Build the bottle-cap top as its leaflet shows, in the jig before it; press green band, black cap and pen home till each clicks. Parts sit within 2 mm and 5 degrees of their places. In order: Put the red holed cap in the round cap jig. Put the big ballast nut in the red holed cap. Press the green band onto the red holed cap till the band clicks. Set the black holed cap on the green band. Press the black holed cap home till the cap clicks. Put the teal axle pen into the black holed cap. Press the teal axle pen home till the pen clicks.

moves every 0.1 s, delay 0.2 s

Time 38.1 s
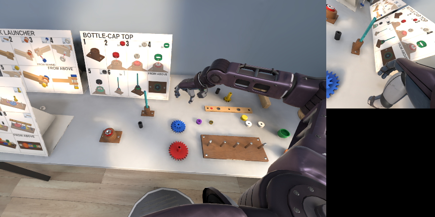C552 R528611360500600500427500569050t512508604i520570605m505570605r491534555l482533550e596558302 E484552

R537501545501517500500
R536502544501515499500
R534506543501514499500
R528511536501510499500
R521516527501506499500
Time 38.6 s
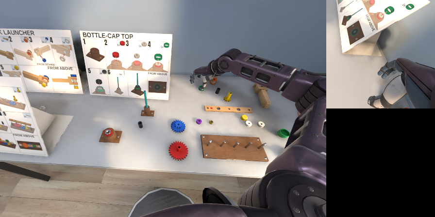C552 R545612380499600499447500585050t512508604i520570605m505570605r491534555l482533550e592560306 E484552

R512518515
R505516507
R500509501
hold
hold
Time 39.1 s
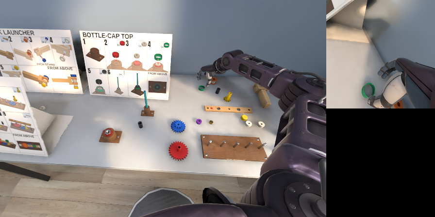C552 R553619390500600500454500589050t512508604i520570605m505570605r491534555l482533550e588563309 E484552

hold
R500507498
R501515498
R501519498
R499516499
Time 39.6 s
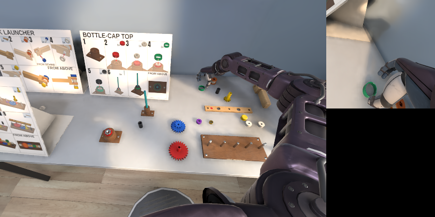C552 R553623390500600500454500589050t512508604i520570605m505570605r491534555l482533550e588565309 E484552

R499512499
R499507499
R499503499
hold
hold
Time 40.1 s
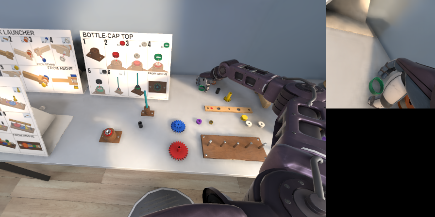C552 R553628390500600500454500589050t512508604i520570605m505570605r491534555l482533550e587567309 E484552

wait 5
Rt500506500i500495500m500495500
hold
Ri500495500m500495500
Rt500504500i500495500m500495500
Rt500504500i500495500m500495500
Rt500504500i500495500m500495500
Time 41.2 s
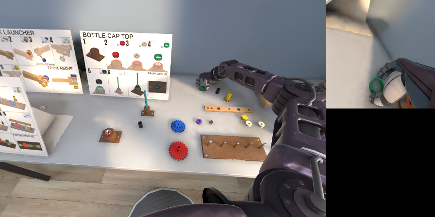C552 R553628390500600500454500589039t513514604i520565605m505565605r491534555l482533550e586567310 E484552

Rt500504500i500495500m500495500
Rt500504500i500495500m500495500
Rt500499500i500495500m500501500
Rt500504499i500499499m500499499l500500499
Rt501506499m500498499r500500498l500500498
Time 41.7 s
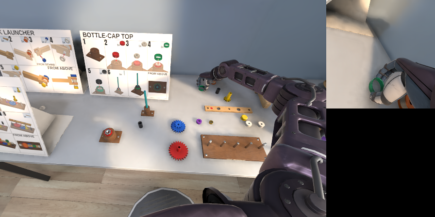C552 R553628390500600500454500589030t513516605i520559606m505559606r491534555l482533550e586567310 E484552

Rt501507499m500497499
Ri500498500r500500497l501500498
Rt500505500l501501498
Rr500501498
hold
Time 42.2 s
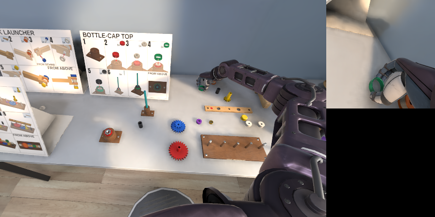C552 R553628390500600500454500589030t513517604i520559605m505560605r491534553l482533548e586567310 E484552

hold
R498486497e503490500
R495473493
R486466482
R475468470
